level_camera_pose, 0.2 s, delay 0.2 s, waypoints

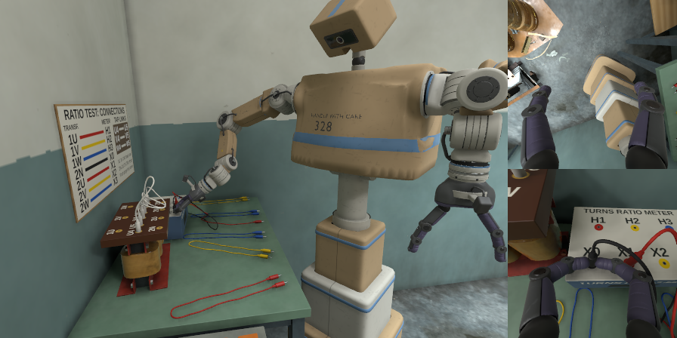R -334 417 1054, -81 59 -8, -10 -1 99, 7, tips 0 -12 131, 0 11 132. L 392 295 497, 0 100 0, -96 0 28, 126, tips 0 75 146, 0 -74 147. Base. Camera 531, -1 23 97, 100 3 0
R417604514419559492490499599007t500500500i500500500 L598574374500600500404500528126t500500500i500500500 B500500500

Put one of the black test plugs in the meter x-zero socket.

R416604514420559492489499599022t500490500i500509498 B500500501
